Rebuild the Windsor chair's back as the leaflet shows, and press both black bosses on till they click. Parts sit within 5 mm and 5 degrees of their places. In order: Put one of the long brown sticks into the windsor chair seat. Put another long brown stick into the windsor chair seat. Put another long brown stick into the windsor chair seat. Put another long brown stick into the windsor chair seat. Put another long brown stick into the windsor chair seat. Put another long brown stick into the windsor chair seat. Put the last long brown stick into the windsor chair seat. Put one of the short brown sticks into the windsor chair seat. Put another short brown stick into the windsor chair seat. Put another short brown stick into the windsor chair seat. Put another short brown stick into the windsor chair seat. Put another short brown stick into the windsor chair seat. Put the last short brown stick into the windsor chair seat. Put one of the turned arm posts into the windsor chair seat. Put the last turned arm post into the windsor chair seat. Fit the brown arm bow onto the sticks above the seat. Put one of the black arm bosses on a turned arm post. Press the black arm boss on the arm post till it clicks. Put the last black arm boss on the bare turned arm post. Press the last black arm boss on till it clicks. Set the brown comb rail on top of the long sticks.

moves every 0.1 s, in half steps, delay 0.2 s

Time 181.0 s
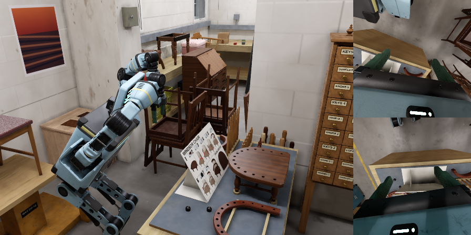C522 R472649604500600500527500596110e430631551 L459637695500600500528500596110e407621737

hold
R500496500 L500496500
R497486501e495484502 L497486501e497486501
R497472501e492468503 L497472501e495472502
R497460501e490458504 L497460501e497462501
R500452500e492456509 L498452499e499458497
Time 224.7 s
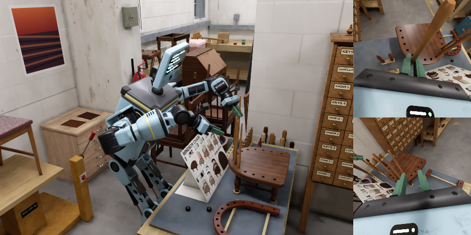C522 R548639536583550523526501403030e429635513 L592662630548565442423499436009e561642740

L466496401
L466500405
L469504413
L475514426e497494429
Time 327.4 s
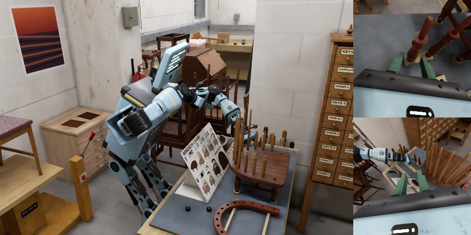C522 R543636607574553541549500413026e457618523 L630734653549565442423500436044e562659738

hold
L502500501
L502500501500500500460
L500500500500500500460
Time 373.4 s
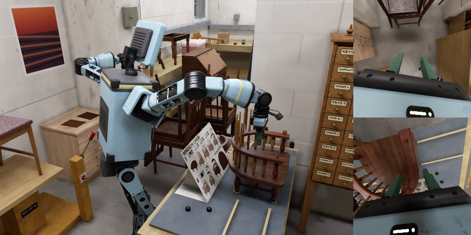C522 R596658548506600498457501410056e519584536 L409650788524594525572500431046e336600726

hold
R479496493500490500490 L500500500
R456496486499478497500
R438492478500470496500
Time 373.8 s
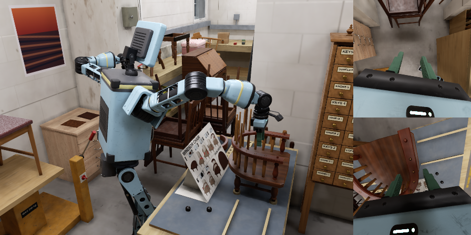C522 R596659548506600498457501410056e519584536 L409650788524594525572500431046e336599726

R426492475499466497500
R421498475499464497500
R419508477499464497500
R419522477499464497500
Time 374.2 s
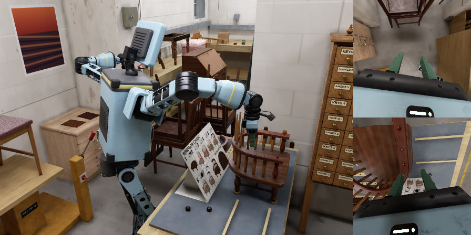C522 R582658543509600499480501402046e504581521 L409650788524594525572500431046e336600726

R418538478499466497500
R423558481501468498500
R429574483500472500500 L500498500
R433582485498476499500
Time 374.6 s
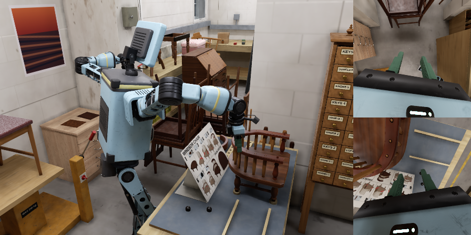C522 R566663538512599501504501400046e491582512 L409650788524594525572500431046e336600726

R436582486499478497500
R436582486501478498500
R436584488501478498500
R435584490499476497500
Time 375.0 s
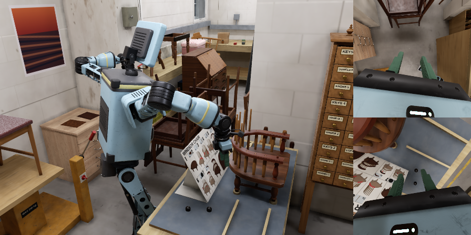C522 R549682534513599504525500403046e483585506 L409650788524594525572500431046e336599726

R434582492499472497500
R433578494501468498500
R434576498503466499500
R436572501502466496500
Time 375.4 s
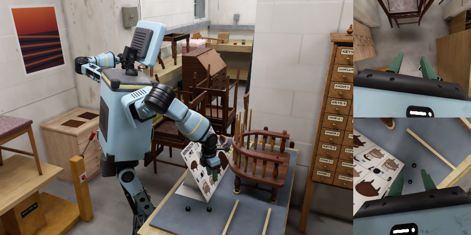C522 R535701532514599507544500410046e484588505 L409650788524594525572500431046e336599726

R440566503502464496500
R440562503501464498500
R442560504503464499500
R446564505503464497500
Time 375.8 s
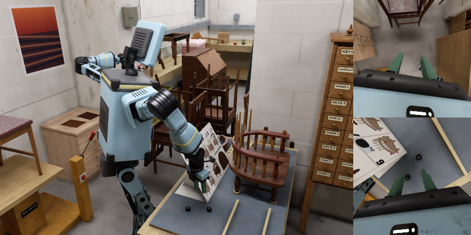C522 R523714532514598511564500423046e486593503 L409650788524594525572500431046e336599726

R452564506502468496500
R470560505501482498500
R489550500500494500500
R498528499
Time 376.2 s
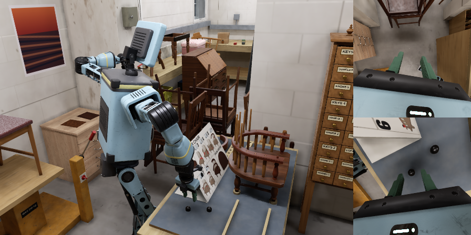C522 R510730533512598517583500444046e485608498 L409650788524594525572500431046e336599726

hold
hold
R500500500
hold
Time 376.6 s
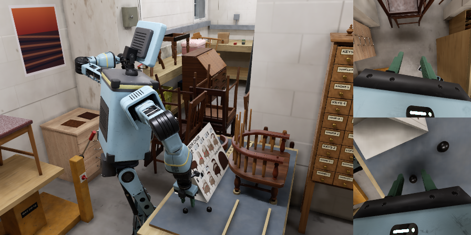C522 R510735533511598517583500445046e486611497 L409650788524594525572500431046e336599726

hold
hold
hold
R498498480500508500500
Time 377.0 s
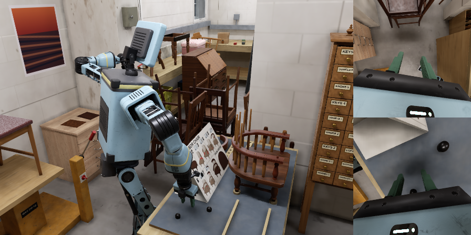C522 R510735533511598517583500445046e486611497 L409650788524594525572500431046e336599726

R492496457500516500500
R466490451498522499500
R441486455498524499500
R442496467500524500500
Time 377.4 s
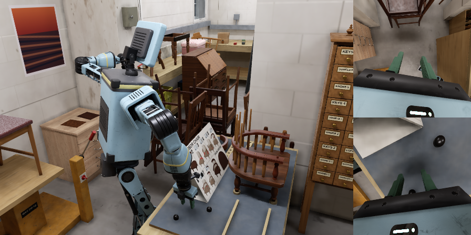C522 R508735527513598516579500438046e482608497 L409650788524594525572500431046e336599726

R460508477500522500500e443510487
R481510488500514500500e465512492
Re488506497
hold
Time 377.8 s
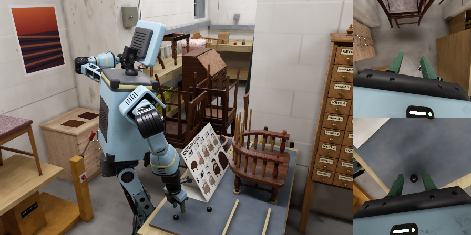C522 R498734520516598513567499425046e470609494 L409650788524594525572500431046e336600726

hold
hold
hold
hold
R493496495
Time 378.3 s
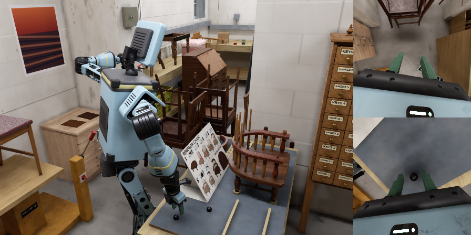C522 R498735520516598513566499425046e470609494 L409650788524594525572500431046e336599726

R485494489502500501500
R484500487e486496498
R486506487e486504498
R492506492e492504499
Re498502499
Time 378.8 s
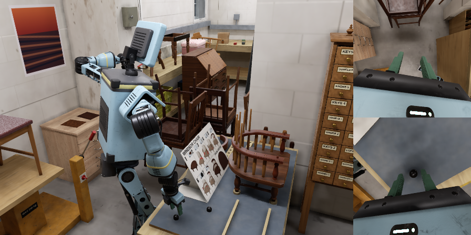C522 R495734518515598514566500425046e468608494 L409650788524594525572500431046e336599726

hold
hold
hold
hold
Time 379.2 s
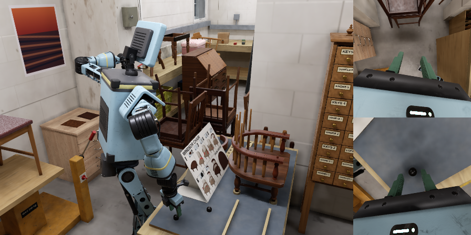C522 R494735517515598514566500425046e467608494 L409650788524594525572500431046e336599726

hold
R500516500
R500532500
R501536498
R501532498
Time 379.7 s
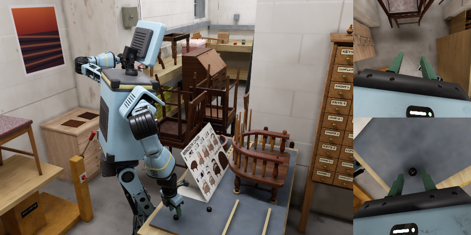C522 R494737517515598514566500425046e467612493 L409650788524594525572500431046e336599726

R500520500
hold
hold
R500500500498500499460
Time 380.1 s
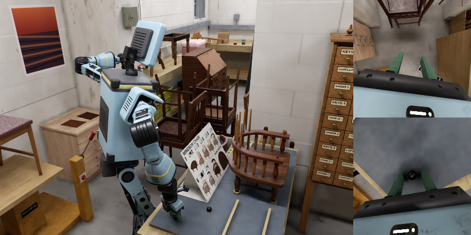C522 R494743517515598514566500425046e468616492 L409650788524594525572500431046e336599726

R500500500500500500460
R500500500500500500461
hold
hold
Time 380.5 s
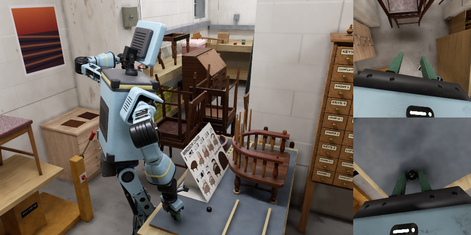C522 R494743517515598514566500425025e467617492 L409650788524594525572500431046e336599726

hold
R500476500
R504450502
R527434507500506500500
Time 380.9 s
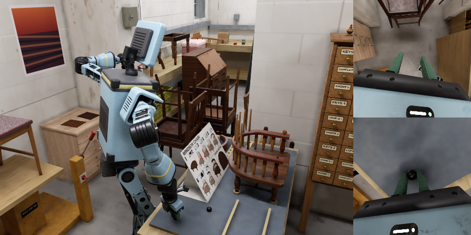C522 R494742517516598513566500425025e467617492 L409650788524594525572500431046e336599726

R555428513500512500500
R574428516502514501500
R584430516500516500500
R586432517500516500500e559436540
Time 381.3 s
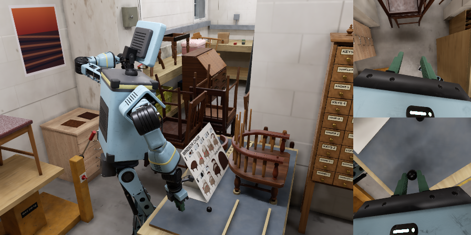C522 R504726519516598512561500420025e473600497 L409650788524594525572500431046e336599726

R586430517501516498500
R587430521501516498500
R586428523501518498500
R580426525501518498500
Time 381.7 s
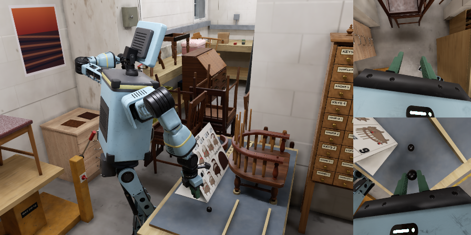C522 R523710523518598510550499414025e484586506 L409650788524594525572500431046e336600726

R577424528503520499500
R572424530502522501500
R567426532500522500500
R556434532500520500500
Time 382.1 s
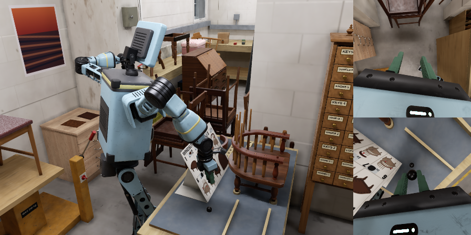C522 R538696529519598508539500408025e483582509 L409650788524594525572500431046e336600726

R548444529500518500500
R554444527500518500500
R564440527502522501500
R579440525502524501500
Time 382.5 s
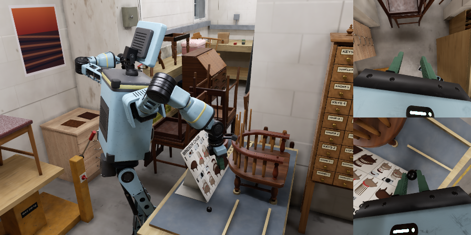C522 R552680536520598504523500403025e485578512 L409650788524594525572500431046e336600726

R592448519500522500500
R599460512501520498500e563510526
R605470503501520498500
R607476498501518498500
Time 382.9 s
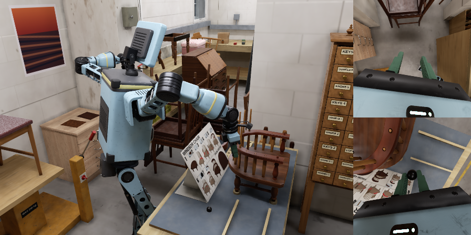C522 R568670541519598502508500400025e492578515 L409650788524594525572500431046e336600726

R609486494498516499500
R611486490498516499500
R609486489499516497500
R600488490499514497500
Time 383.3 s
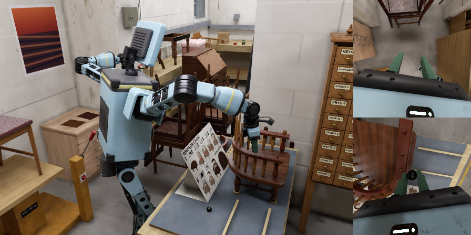C522 R592665541519598499494500400025e508583523 L409650788524594525572500431046e336599726

R588490492499512497500
R565506495499508497500
R536528498498504499500
R512530498
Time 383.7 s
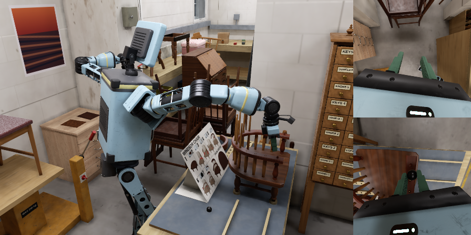C522 R613664540519598498484501401025e527595539 L409650788524594525572500431046e336599726

R503514499
hold
hold
hold
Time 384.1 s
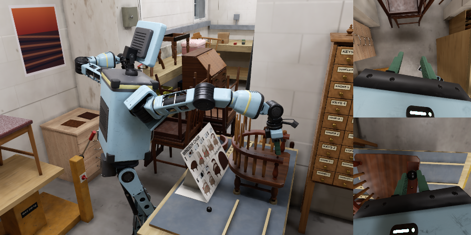C522 R615668539519598497483500401025e529597540 L409650788524594525572500431046e336599726

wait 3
R500504500
R502508501
R502510501
R502508501501502498500
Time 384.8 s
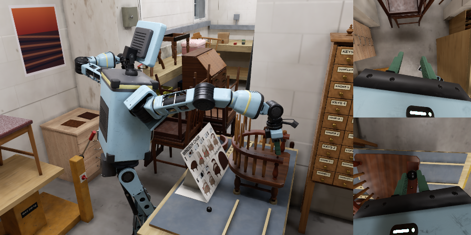C522 R615668539519598497483500401025e529598541 L409650788524594525572500431046e336599726

R500510500
R500510500
R500510500
R500510500
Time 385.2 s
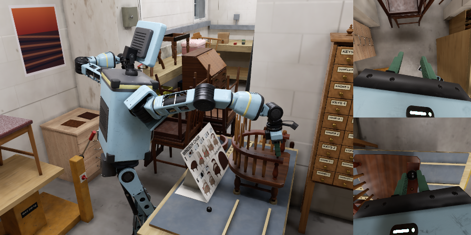C522 R615670539520598497482501402025e529598540 L409650788524594525572500431046e336599726

R500510500
R500510500
R500510500
R500508500
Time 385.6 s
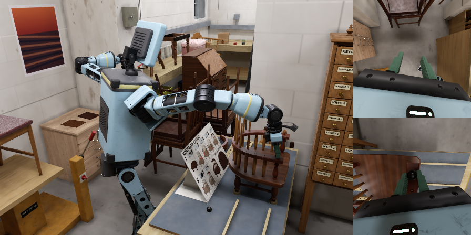C522 R615673539520598497482500402025e530599540 L409650788524594525572500431046e336599726

R500504500
hold
hold
R500504500500500500511
hold
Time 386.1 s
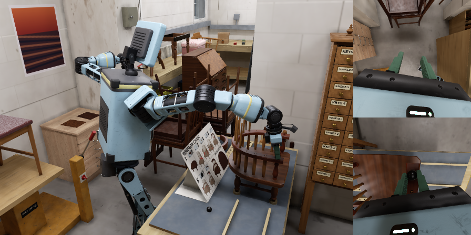C522 R615674540520598497482501402025e530600540 L409650788524594525572500431046e336599726

hold
hold
R500496500
R500484500
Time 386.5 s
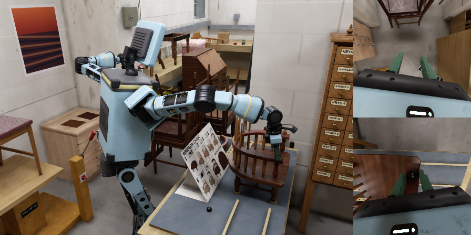C522 R615674539520598497482500402036e530600540 L409650788524594525572500431046e336599726

R503474499
R509472499
R512478498
R507488499
